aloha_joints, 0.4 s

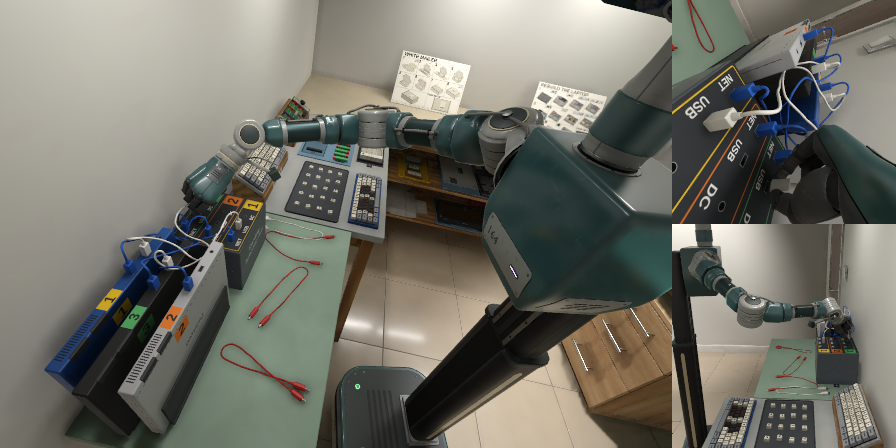R joints 53 51 -57 74 100 -44 -85, 670 -249 174, 52 -3 -86, 21 97 9, 2, tips 14 35 124, 17 60 126, 7 45 62, -10 43 56, -22 41 51. Torso joints 794. Base. Camera 440 328 716, -14 -72 -68, -99 4 16
[0.926, 0.895, -0.991, 1.297, 1.751, -0.772, -1.477, 0.02, 0.014, 0.035, 0.124, 0.017, 0.060, 0.126, 0.007, 0.045, 0.062, -0.010, 0.043, 0.056, -0.022, 0.041, 0.051, 0.794, 0.000, 0.000, 0.000]

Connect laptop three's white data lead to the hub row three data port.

[0.908, 0.905, -1.000, 1.323, 1.710, -0.704, -1.385, 0.00, 0.020, 0.071, 0.106, 0.023, 0.023, 0.105, 0.007, 0.044, 0.063, -0.010, 0.043, 0.057, -0.021, 0.041, 0.052, 0.794, 0.000, 0.000, 0.000]
